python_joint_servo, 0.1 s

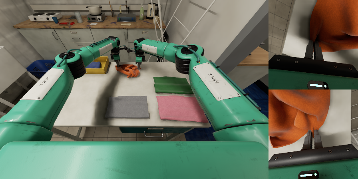R joints 91 1 -112 38 -72 77 -47, 784 -42 876, 1 0 -100, 99 -14 1, 7. L joints 86 8 -96 33 94 -82 -51, 815 149 876, 0 -1 -100, -97 -25 0, 4. Torso joints 603. Base. Head 0 52. Camera 132 0 1387, 62 0 -79, 0 -100 0
right.servo_j([1.587, 0.011, -1.953, 0.663, -1.259, 1.341, -0.813])
right.gripper.move(0.007)
left.servo_j([1.501, 0.142, -1.684, 0.575, 1.641, -1.438, -0.883])
left.gripper.move(0.004)
torso.move(0.603)
base.move(0.000, 0.000, 0.000)
head.move(-0.001, 0.901)

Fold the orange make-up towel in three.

right.servo_j([1.610, 0.021, -1.951, 0.692, -1.260, 1.357, -0.804])
right.gripper.move(0.008)
left.servo_j([1.516, 0.160, -1.676, 0.610, 1.639, -1.453, -0.866])
left.gripper.move(0.000)
head.move(0.000, 0.901)
